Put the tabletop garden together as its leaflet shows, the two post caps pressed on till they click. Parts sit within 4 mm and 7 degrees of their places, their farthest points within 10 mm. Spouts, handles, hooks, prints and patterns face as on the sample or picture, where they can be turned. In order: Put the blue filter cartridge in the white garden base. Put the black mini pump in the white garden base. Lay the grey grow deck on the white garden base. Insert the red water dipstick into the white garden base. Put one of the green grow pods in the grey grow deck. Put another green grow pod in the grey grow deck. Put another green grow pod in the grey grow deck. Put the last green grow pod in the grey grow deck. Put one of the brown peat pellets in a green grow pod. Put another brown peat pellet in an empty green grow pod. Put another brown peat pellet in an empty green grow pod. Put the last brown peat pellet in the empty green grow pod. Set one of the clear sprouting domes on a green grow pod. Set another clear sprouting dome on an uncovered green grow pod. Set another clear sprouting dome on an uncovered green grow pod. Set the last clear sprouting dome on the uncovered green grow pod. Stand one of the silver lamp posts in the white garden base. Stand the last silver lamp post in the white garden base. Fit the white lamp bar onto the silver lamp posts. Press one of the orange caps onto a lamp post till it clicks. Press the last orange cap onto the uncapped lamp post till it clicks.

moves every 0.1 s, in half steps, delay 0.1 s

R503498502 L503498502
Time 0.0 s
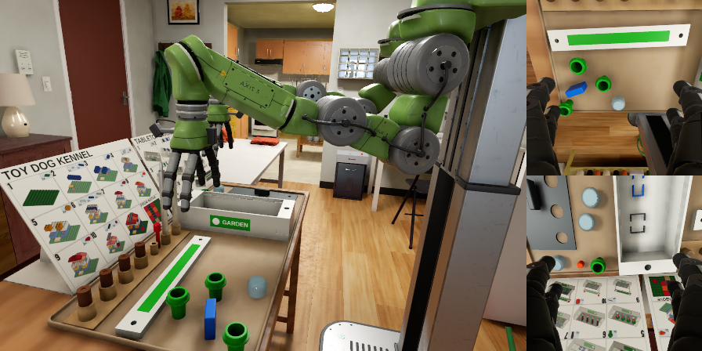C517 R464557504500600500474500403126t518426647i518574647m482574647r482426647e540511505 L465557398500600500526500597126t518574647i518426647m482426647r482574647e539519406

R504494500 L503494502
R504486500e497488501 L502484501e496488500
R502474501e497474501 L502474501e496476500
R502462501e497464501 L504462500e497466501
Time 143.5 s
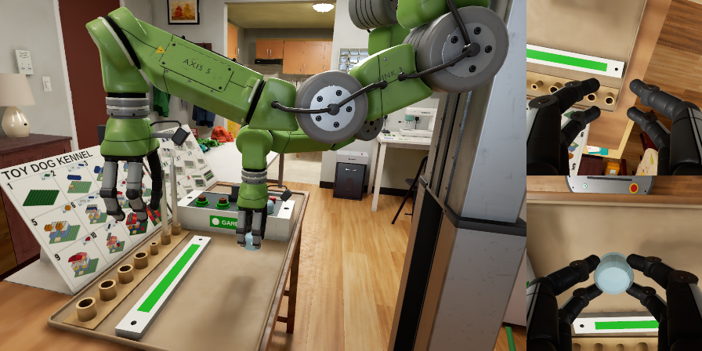C517 R495592423500600499483499401028t519477646i518521646m482521646r482478646e566524454 L449554366500600500496500400032t519524647i518476647m482476647r482524647e523510361

R487464605503490499500
R487464605503488499500
R487464605502488501500
R487466605502490501500
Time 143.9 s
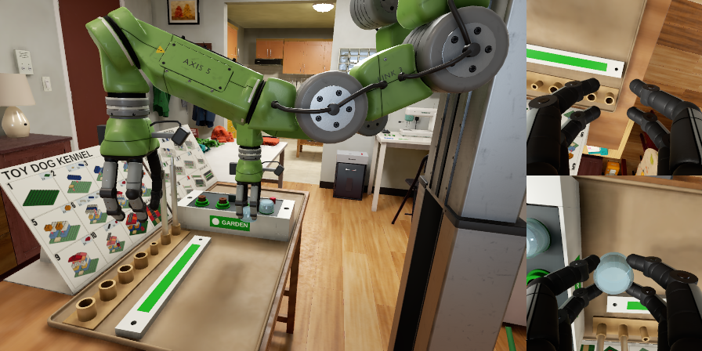C517 R492585446500600499492499400028t519477646i518521646m482521646r482478646e569521455 L449554366500600500496500400032t519524647i518476647m482476647r482524647e523510361

R488468603503490499500
R488476591503492499500
R489486575503492499500
R495500551e485484505 Le500502500
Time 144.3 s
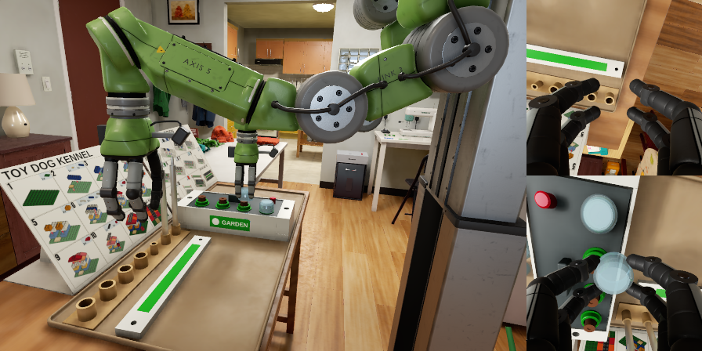C517 R489580467500600499499499400028t519477646i518521646m482521646r482478646e565519456 L449554366500600500496500400032t519524647i518476647m482476647r482524647e523510361

R498508527
R500508512502498501500t500506498i500491497m500492497r500510497
Rt500505499i500493498m500494498r500507498
R503498499502500501500
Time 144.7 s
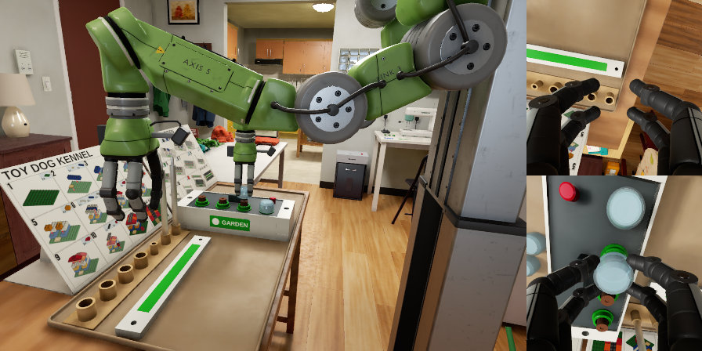C517 R488581469500600500500500400028t519477646i518521646m482521646r482478646e564517456 L448554366500600500496500400032t519524647i518476647m482476647r482524647e523510361

hold
R501500498
R501508498
R501516498
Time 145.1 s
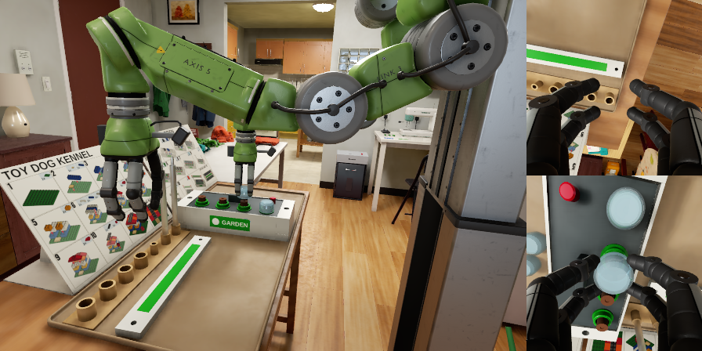C517 R488582469500600500499500400028t519477646i518522646m482521646r482478646e565517456 L449554366500600500496500400032t519524647i518476647m482476647r482524647e523510361

R501518498
R501516498
R503520499
R503524499
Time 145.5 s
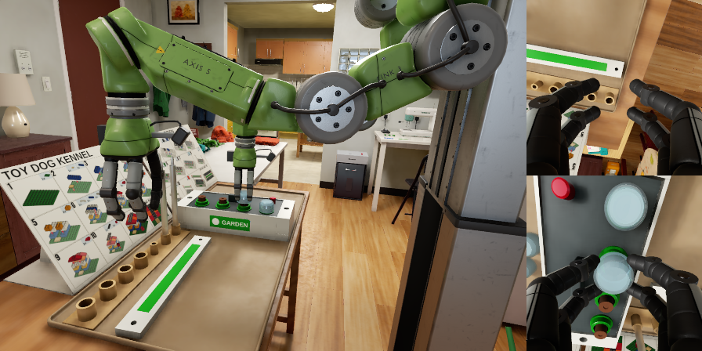C517 R488587469500600500499500400028t519477646i518522646m482521646r482478646e564519456 L449554366500600500496500400032t519524647i518476647m482476647r482524647e523510361

R502524501
R502520501
R503512499
hold
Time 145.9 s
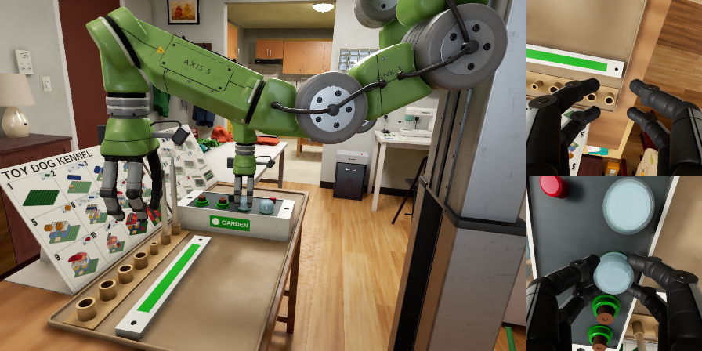C517 R488591469500600500499500400028t519477646i518522646m482521646r482478646e564520456 L448554366500600500496500400032t519524647i518476647m482476647r482524647e523510361

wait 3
R502498501t500504499i500494499m500495499r500506499
Rt500501500i500498500m500498500r500502500
Rt500499500i500501500m500501500r500499500
Rt500499500m500501500r500499500
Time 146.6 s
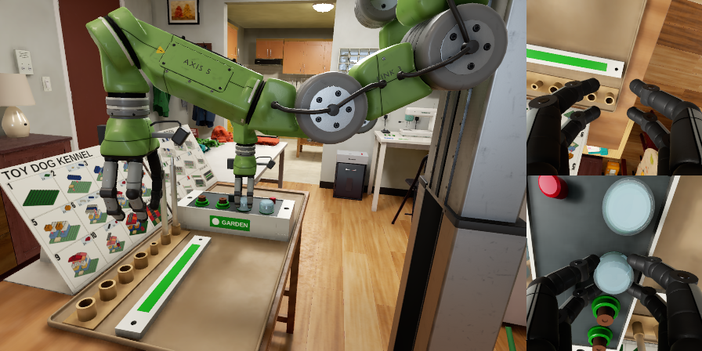C517 R488590469500600500500500400031t519476646i518523647m482522646r482477647e564520456 L449554366500600500496500400032t519524647i518476647m482476647r482524647e523510361

Rt500498500i500502500m500502500r500498500
R500498500t500497500i500502500m500502500r500498500
R500496500t500494500i500506500m500507500r500494500
R503482499i500506500r500494500
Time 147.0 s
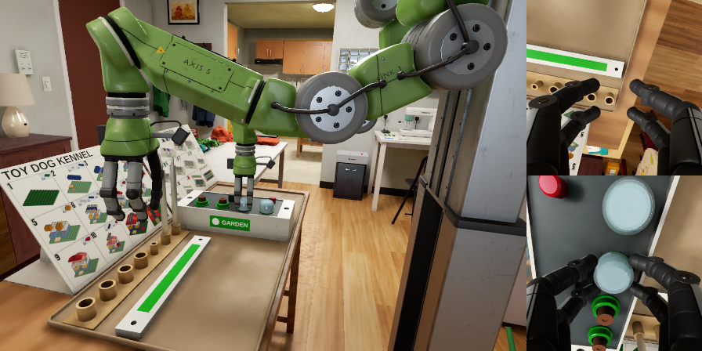C517 R488590469500600500500500400036t519473646i518525646m482525646r482475647e564520456 L449554366500600500496500400032t519524647i518476647m482476647r482524647e523510361

R503464499
R502446508500506500500
R498438522500514500500m500501500
R493454550500524500500m500501500
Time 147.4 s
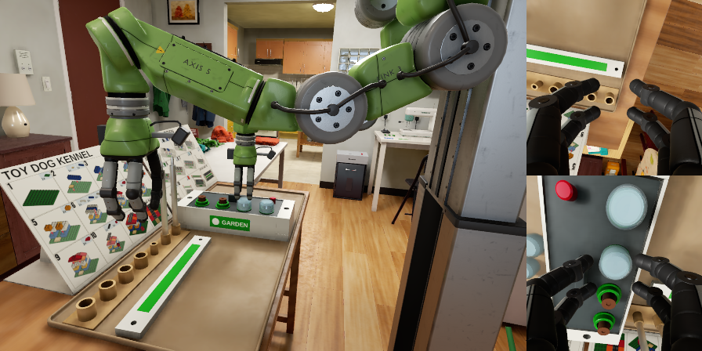C517 R488578472499600500492500400044t519470646i518530647m482530646r482470647e564517456 L449554366500600500496500400032t519524647i518476647m482476647r482524647e523510361

R487478574499530497500
R485504589499534497500
R484520598500538500500
R485530601502538501500
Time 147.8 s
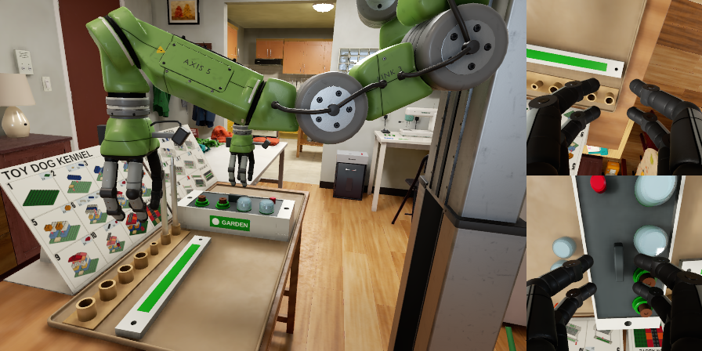C517 R484579490500600499469499405044t519470646i518530647m482530646r482470647e556517461 L448554366500600500496500400032t519524647i518476647m482476647r482524647e523510361

R484534598502538501500
R486538595502538501500
R488544589503538499500
R488552573502534501500
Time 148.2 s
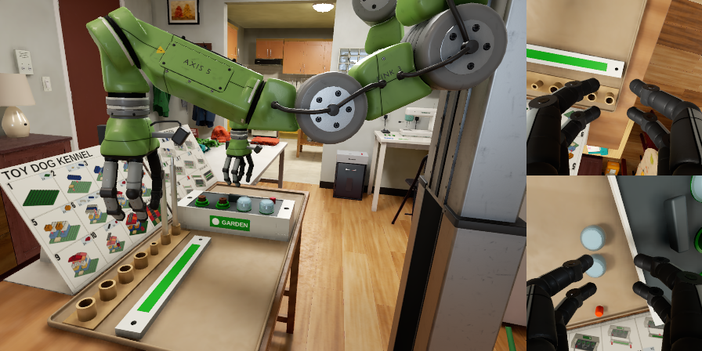C517 R481588511501600499443500418044t519470646i518530647m482530646r482470647e546518470 L449554366500600500496500400032t519524647i518476647m482476647r482524647e523510361

R491556553502528501500
R496548530502522501500
R500534512502514501500
R502518501502506501500
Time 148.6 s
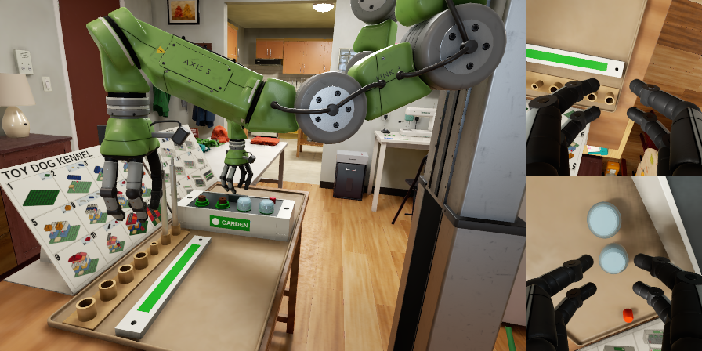C517 R479598519501600499430500429044t519470646i518530647m482530646r482470647e541519476 L448554366500600500496500400032t519524647i518476647m482476647r482524647e523510361

R501504498502502501500
hold
hold
hold
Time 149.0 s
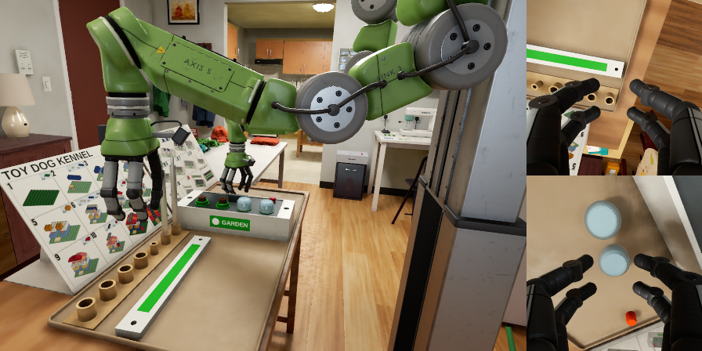C517 R479599519500600500429500429044t519470646i518530647m482530646r482470647e541520476 L449554366500600500496500400032t519524647i518476647m482476647r482524647e523510361

hold
hold
R502498497
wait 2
R503500499
hold
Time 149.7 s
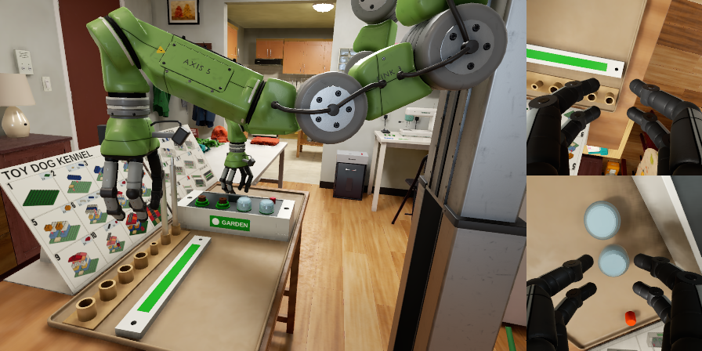C517 R479599519500600500429500429044t519470646i518530647m482530646r482470647e541520476 L449554366500600500496500400032t519524647i518476647m482476647r482524647e523510361

R503504499
R503512499
R502524501
R500536500
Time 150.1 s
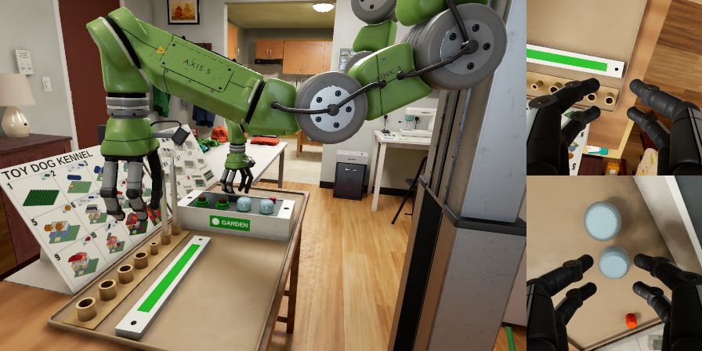C517 R479602519500600500429500429044t519470646i518530647m482530646r482470647e540520476 L449554366500600500496500400032t519524647i518476647m482476647r482524647e523510361

R501536498
R503526499
R503514499
R503504499
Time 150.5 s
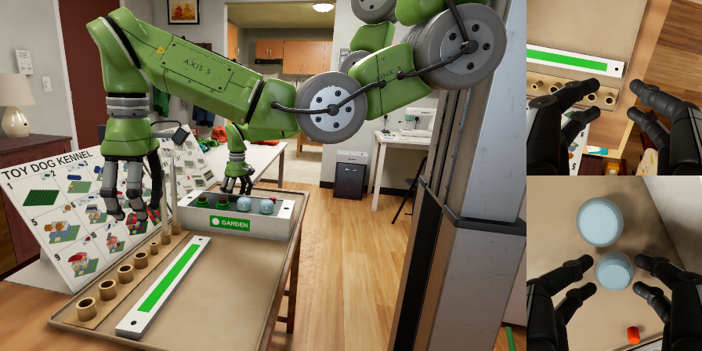C517 R479609519500600500429500429044t519470646i518530647m482530646r482470647e539521477 L448554366500600500496500400032t519524647i518476647m482476647r482524647e523510361

R501500498
hold
hold
Rt500504500i500495500m500495500r500505500
Rt500510500i500490500m500490500r500511500
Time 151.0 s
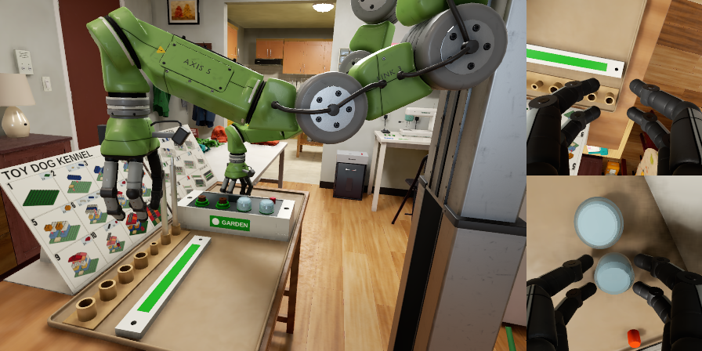C517 R479609519500600500429500429043t519470646i518529647m482530646r482470647e539521477 L449554366500600500496500400032t519524647i518476647m482476647r482524647e523510361

Rt500511500i500488500m500488500r500512500
Rt500502499i500496499m500496499r500504499
Rt500504498i500492497m500493497r500507497
R503498499t499507497i500487495m500489496r500512495
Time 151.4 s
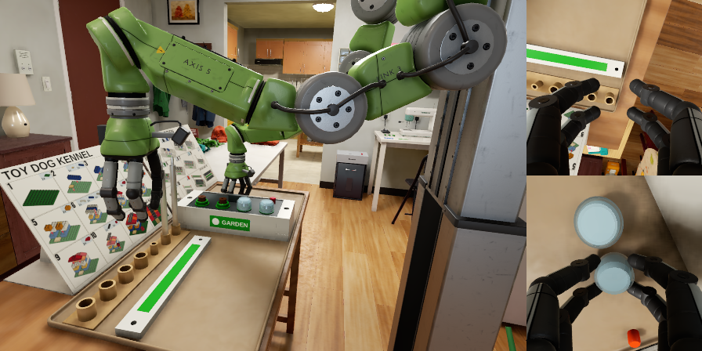C517 R479609519500600500429500429030t519477646i518523647m482522647r482477647e539521477 L449554366500600500496500400032t519524647i518476647m482476647r482524647e523510361

R503492499t500507498i500490497m500491497r500511497
R501478498t500504499i500493498m500494499r500508498
R500460496502506501500
R502440489500516500500
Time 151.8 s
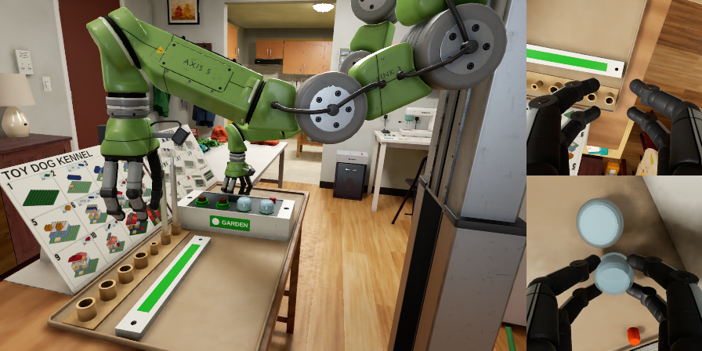C517 R479604519500600500428500430028t519478646i518522646m482521646r482478646e540521476 L448554366500600500496500400032t519524647i518476647m482476647r482524647e523510361

R500430481500524500500t500505499i500492498m500493498
R496430469500528500500i500491497m500492497r500510497
R493436451500532500500t500507498i500489497m500491497r500511497
R488442432498534499500m500490497r500512497
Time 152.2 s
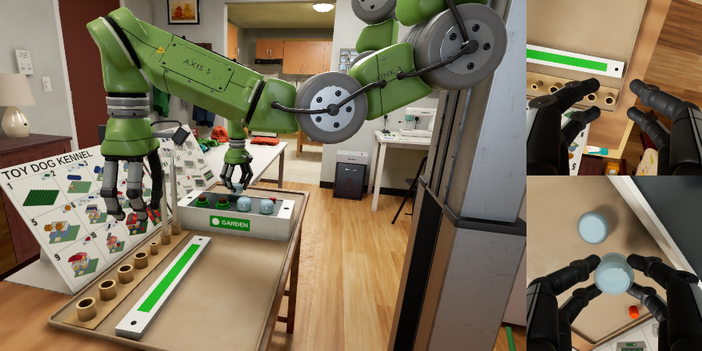C517 R478590512499600501415500447028t519478646i518522646m482521646r482478646e544520471 L449554366500600500496500400032t519524647i518476647m482476647r482524647e523510361

R486452416498536499500r500512496
R484464408500538500500
R484474403499538502500
R484478403497538501500
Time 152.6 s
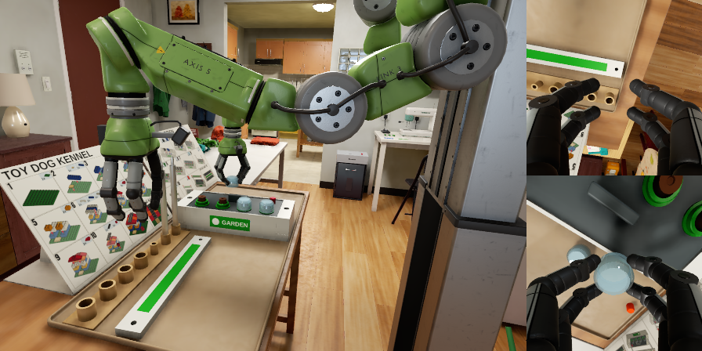C517 R475581492499600501404499473027t519478646i518522646m482521646r482479646e547520464 L449554366500600500496500400032t519524647i518476647m482476647r482524647e523510361

R485486406498536499500
R487494419498530499500
R490502440497524501500
R496510465499516502500
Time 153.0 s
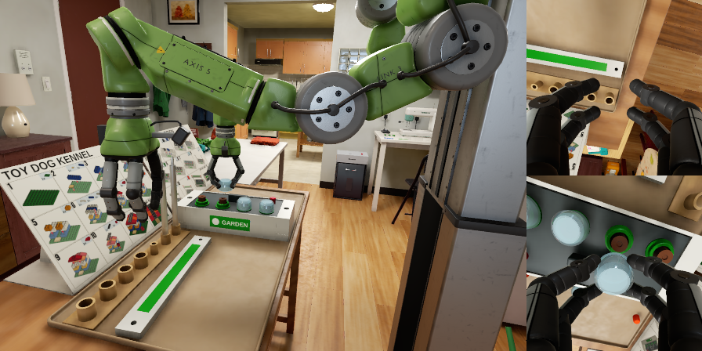C517 R472579476500600501400500494027t519478646i518522646m482521646r482479646e547522460 L449554366500600500496500400032t519524647i518476647m482476647r482524647e523510361

R499512483499508502500t499505498i500490497m500493498r500509497
Rt499504499i500493498m500495499r500507498
hold
hold
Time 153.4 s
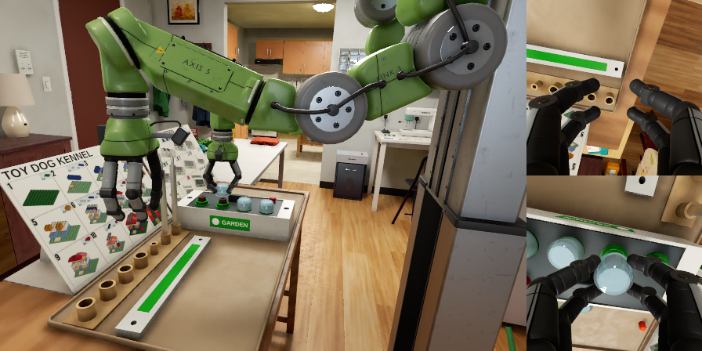C517 R471581472499600500400499500028t518478646i518522646m482521646r482478646e548522459 L449554366500600500496500400032t519524647i518476647m482476647r482524647e523510361

Rm500494498
R502500501
R502508501
R502514501
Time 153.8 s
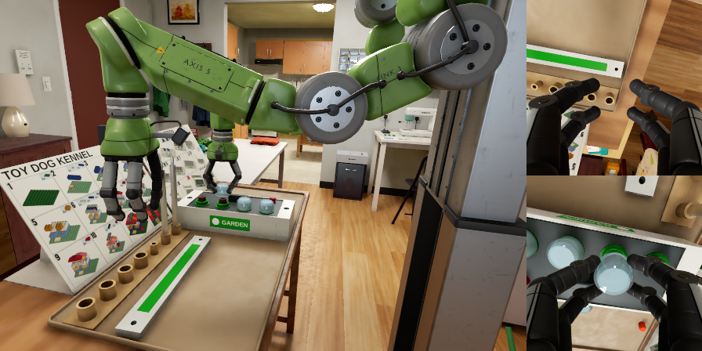C517 R471582473499600500400499500028t518478646i518522646m482521646r482478646e548523459 L449554366500600500496500400032t519524647i518476647m482476647r482524647e523510361

R503516499
R503516499
R503520499
R502524501
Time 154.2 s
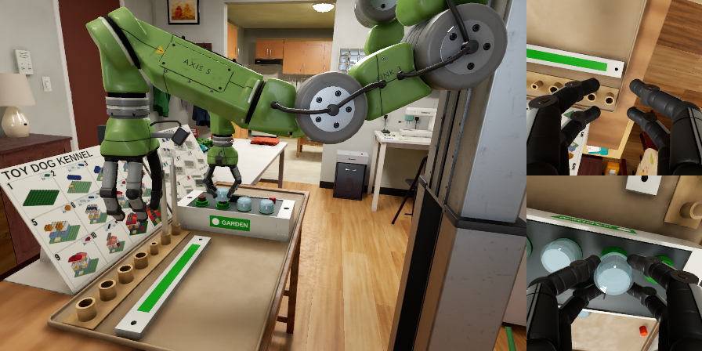C517 R471586473499600500400499500028t518478646i518522646m482521646r482478646e548524459 L449554366500600500496500400032t519524647i518476647m482476647r482524647e523510361

R503524502
R503520499
R503512499
hold
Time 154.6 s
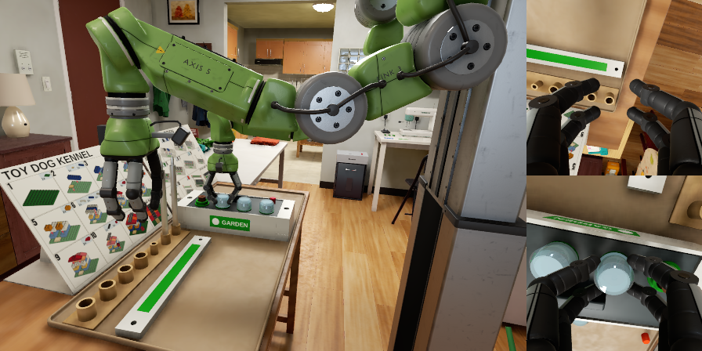C517 R471591473499600500400499500028t518478646i518522646m482521646r482478646e548525459 L448554366500600500496500400032t519524647i518476647m482476647r482524647e523510361

hold
hold
Re494488501
hold
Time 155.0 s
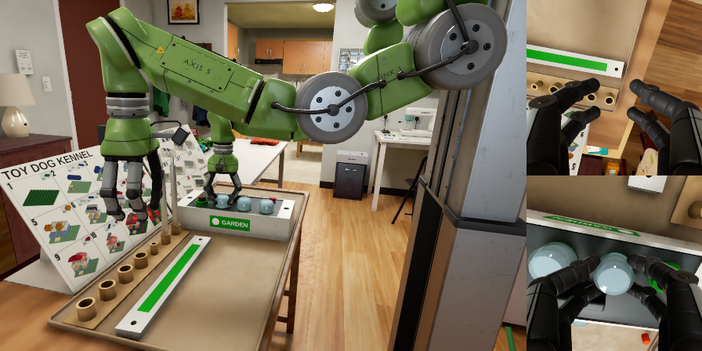C517 R471591473499600500400499500028t518478646i518522646m482521646r482478646e548524459 L449554366500600500496500400032t519524647i518476647m482476647r482524647e523510361

hold
Rt500502499i500496499m500497499r500504499
R502496501t500501500i500499500m500499500r500501500
Rt500499500i500501500m500501500r500499500
Rt500498500i500502500m500502500r500498500
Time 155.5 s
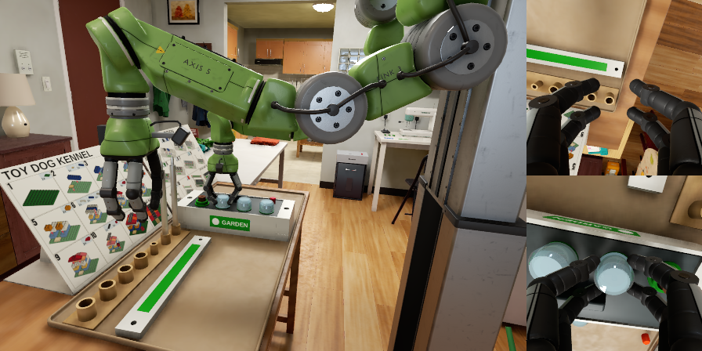C517 R471590473499600500400499500030t518477646i518523646m482522646r482477646e548524459 L448554366500600500496500400032t519524647i518476647m482476647r482524647e523510361

Rt500498500i500502500m500502500r500498500
Rt500497500i500503500m500503500r500497500
R501496498t500495500i500505500m500506500r500494500
R501488498i500505500
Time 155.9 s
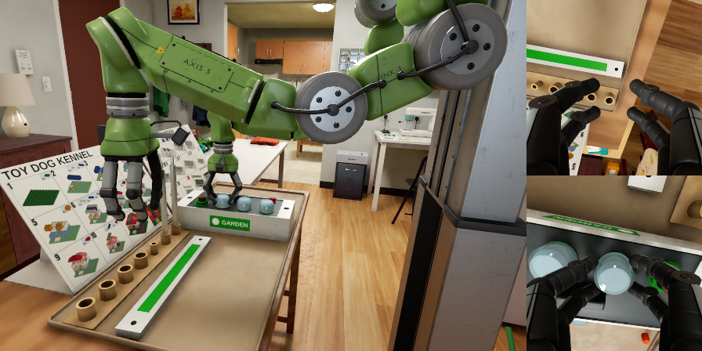C517 R471590473499600500400499500035t518474646i518525646m482525646r482475646e548524459 L449554366500600500496500400032t519524647i518476647m482476647r482524647e523510361

R503474499t500497500
R505454503m500502500
R509442512t500499500i500501500
R518450532
